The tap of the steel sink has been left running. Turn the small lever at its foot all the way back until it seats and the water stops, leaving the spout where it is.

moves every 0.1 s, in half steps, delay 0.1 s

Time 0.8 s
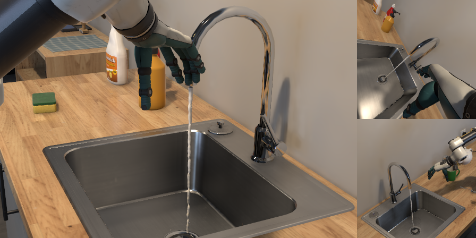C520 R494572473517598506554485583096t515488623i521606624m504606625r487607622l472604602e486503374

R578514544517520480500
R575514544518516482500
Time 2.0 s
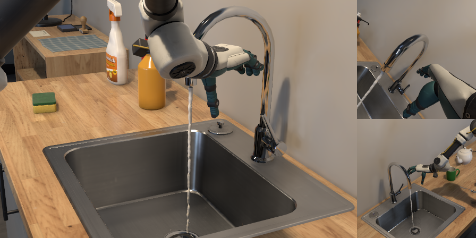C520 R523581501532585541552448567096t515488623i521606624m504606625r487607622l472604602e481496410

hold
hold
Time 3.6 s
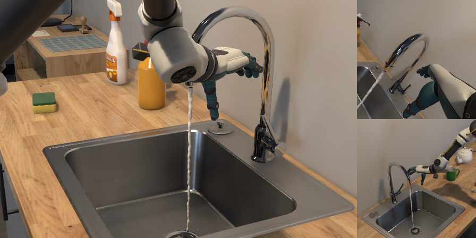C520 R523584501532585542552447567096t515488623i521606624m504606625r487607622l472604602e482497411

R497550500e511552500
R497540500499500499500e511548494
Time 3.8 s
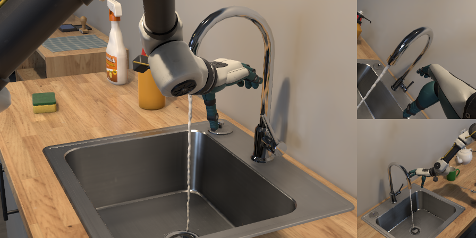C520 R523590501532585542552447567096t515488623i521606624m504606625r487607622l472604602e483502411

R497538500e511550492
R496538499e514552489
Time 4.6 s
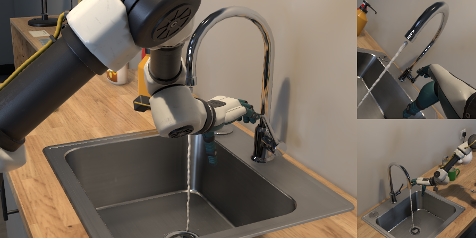C520 R523608501533585541552447567096t515488623i521606624m504606625r487607622l472604602e487522409

R496514499e519552468
R496498499e513526479
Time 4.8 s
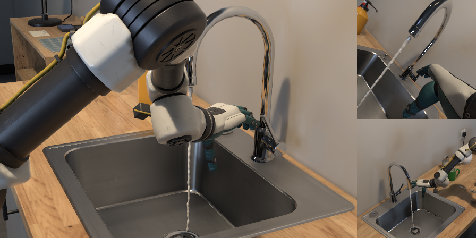C520 R523611501533585541552448567096t515488623i521606624m504606625r487607622l472604602e488528406

Re507506490
hold
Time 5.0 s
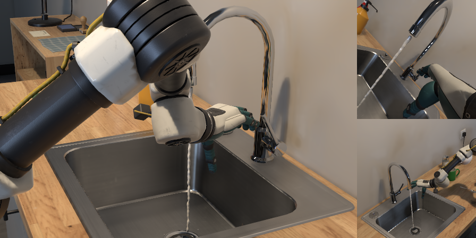C520 R523610501533585542552447567096t515488623i521606624m504606625r487607622l472604602e489532403

R497502500500500500500
hold
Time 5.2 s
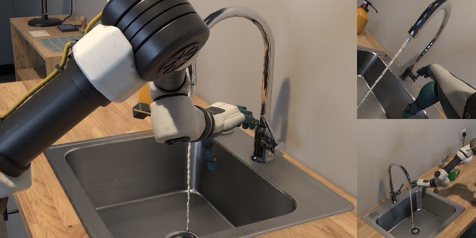C520 R522610501532585542552447567096t515488623i521606624m504606625r487607622l472604602e489531403

hold
R507498507
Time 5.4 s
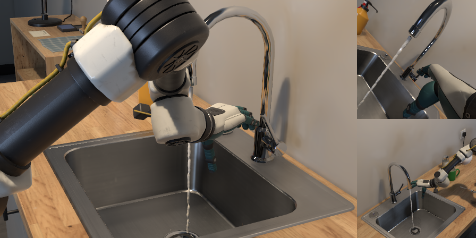C520 R522611501533585542552447567096t515488623i521606624m504606625r487607622l472604602e489531404

R517500520
R524502527
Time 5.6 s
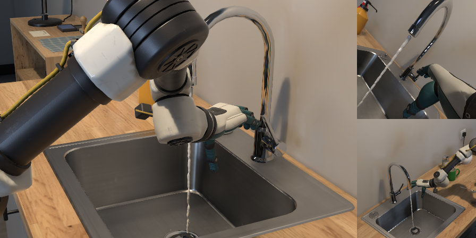C520 R524611502532585542552447567096t515488623i521606624m504606625r487607622l472604602e489531404

R525502526
R528498520
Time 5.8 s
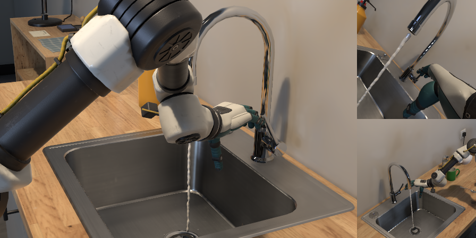C520 R527611505532585541552447567096t515488623i521606624m504606625r487607622l472604602e487529410

R531496517
R531492514
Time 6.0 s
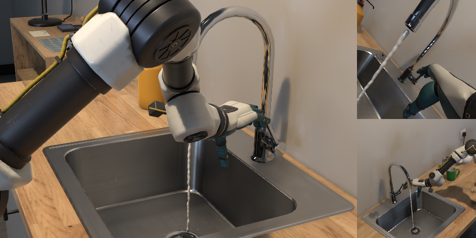C520 R530611507532585541552447567096t515488623i521606624m504605626r487607622l472604602e487530413

R534488514
R532490513m499503499
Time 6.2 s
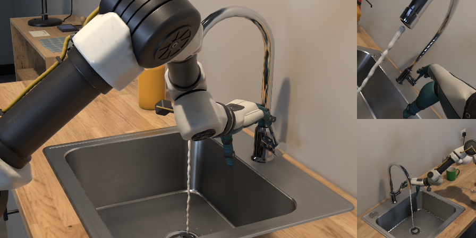C520 R533611509532585542552447568096t515488623i521606624m505604626r487607622l472604602e487530415

R530490513
R525490511m498504499
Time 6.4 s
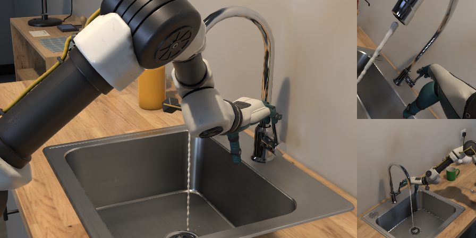C520 R536610510533585542551447568096t515488623i521606624m505604626r487607622l472604602e487531416

R521492510
R518494507m498505499
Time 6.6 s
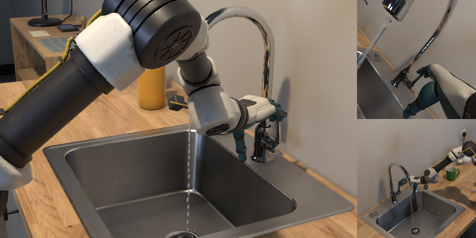C520 R539610511533585542551447568096t515488623i521606624m505604625r487607622l472604602e488531417

R518494507
R514496506
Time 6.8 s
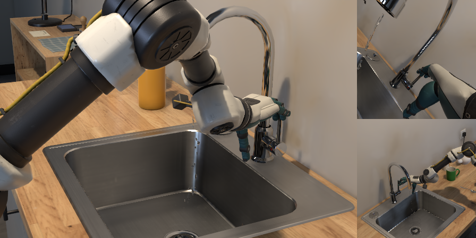C520 R541609512532585542551447568096t515488623i521606624m505604625r487607622l472604602e488532418

R511496503m497506500
R510498504m496509499
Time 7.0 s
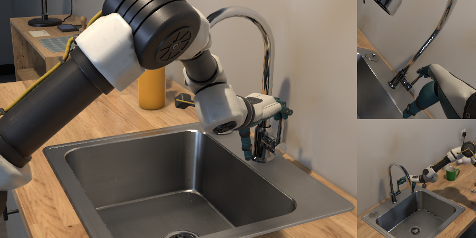C520 R541609513533585542551447568096t515488623i521606624m506602625r487607622l472604602e488532419

Rm496510499
Rm495512499
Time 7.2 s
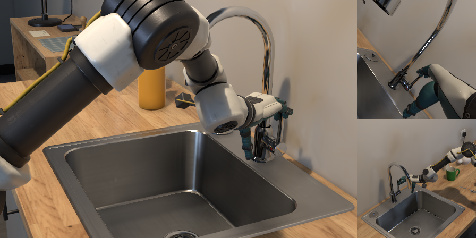C520 R542609513533585542551447568096t515488623i521606624m506600626r487607622l472604602e488532419

Rm495514498
Rm494515498
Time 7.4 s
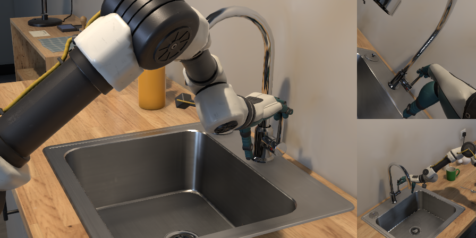C520 R542609513533584542551446568096t515488623i521606624m506600626r487607622l472604602e488532419

R501496499m494516497
R483488491m494517497
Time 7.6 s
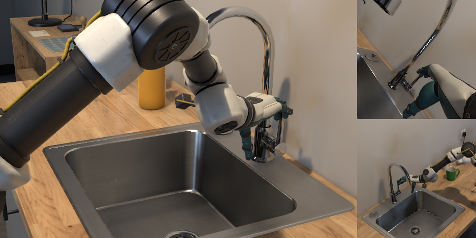C520 R542609513533584542550446568096t515488623i521606624m505601626r487607622l472604602e488532419

R462474481500504503500m494516496
R438460469501506501500m495513496
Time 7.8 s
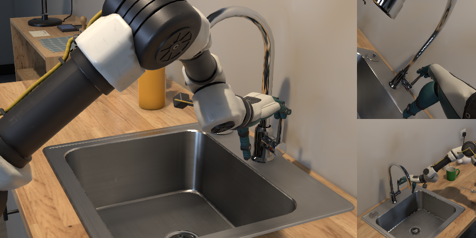C520 R540608512533585542551447568096t515488623i521606624m502609625r487607622l472604602e488532418

R420454459500508500500m500501499
R414452453500506500500m504492502
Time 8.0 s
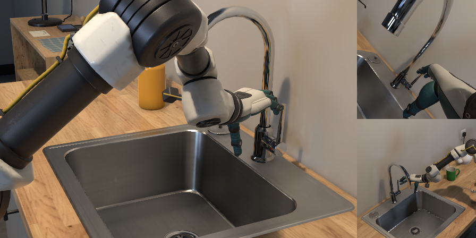C520 R534604508533585542553447566096t515488623i521606624m499618623r487607622l472604602e487529412

R422458456499504501500m505490503
R441470463
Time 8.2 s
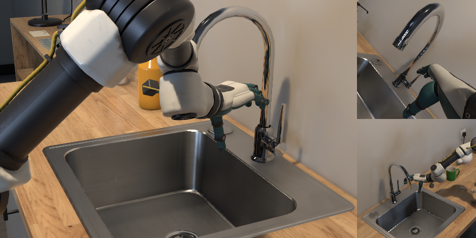C520 R525599503534584541554446565096t515488623i521606624m502612624r487607622l472604602e485526405

R461480474499502501500m501496501
R479490487
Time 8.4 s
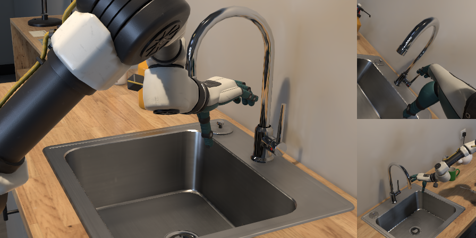C520 R520597500534585540555447564096t515488623i521606624m504608625r487607622l472604602e484525399

hold
hold
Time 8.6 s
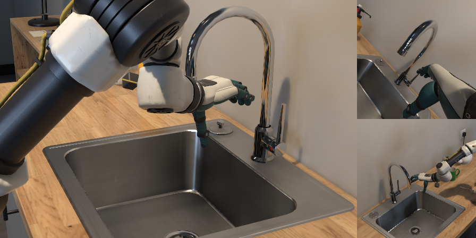C520 R519596499534585540556447564096t515488623i521606624m504606626r487607622l472604602e483525397

hold
hold
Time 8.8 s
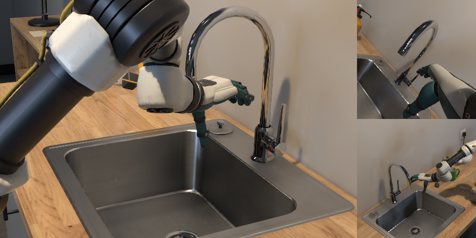C520 R518596499534585540555447564096t515488623i521606624m504606626r487607622l472604602e483525397

hold
hold
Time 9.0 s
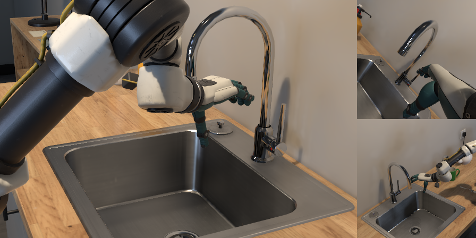C520 R518596499534585540556447564096t515488623i521606624m504606626r487607622l472604602e483525397

hold
hold
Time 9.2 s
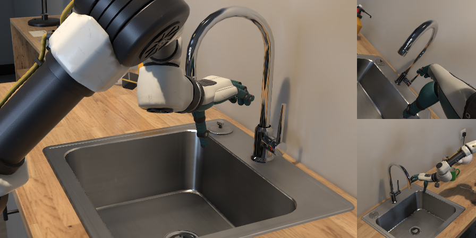C520 R518596499534585540556447564096t515488623i521606624m504606626r487607622l472604602e483525397

hold
hold
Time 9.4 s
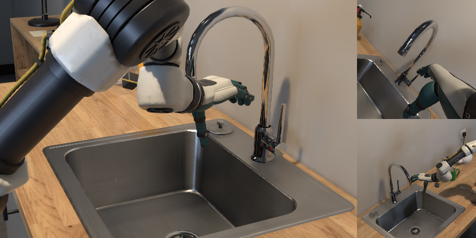C520 R518596499534585540556447564096t515488623i521606624m504606626r487607622l472604602e483525397

hold
hold
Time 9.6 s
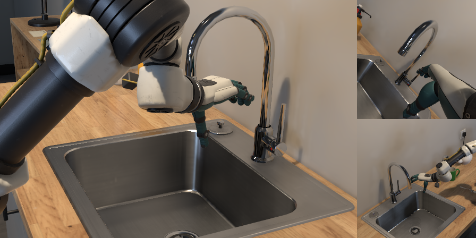C520 R518596499534585540556447564096t515488623i521606624m504606626r487607622l472604602e483525397

hold
hold
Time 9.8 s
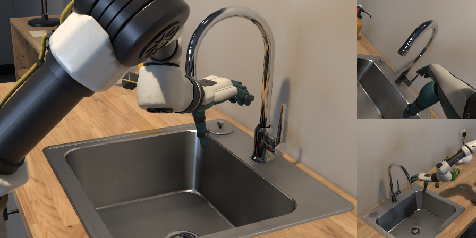C520 R518596499534585540556447564096t515488623i521606624m504606626r487607622l472604602e483525397

hold
hold
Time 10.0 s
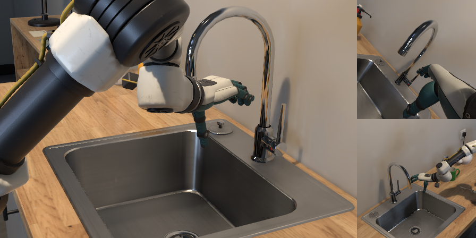C520 R518596499534585540556447564096t515488623i521606624m504606626r487607622l472604602e483525397

done
